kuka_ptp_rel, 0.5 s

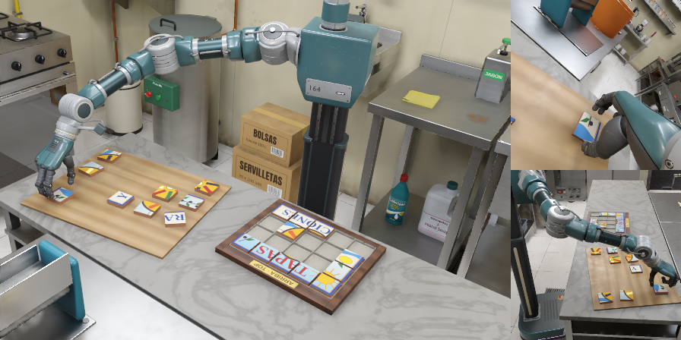R joints 55 74 -68 58 95 -39 -12, 554 -605 46, 0 0 -100, 99 -17 0, 62, tips 15 8 124, 24 85 125, 6 86 125, -10 40 66, -22 39 60. Torso joints 764. Base. Camera 1572 273 897, -82 -26 -52, -34 94 6

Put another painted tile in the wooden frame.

PTP_REL {A1 -2.03, A2 -1.67, A3 0.83, A4 -3.12, A5 3.07, A6 0.92, A7 -4.05}
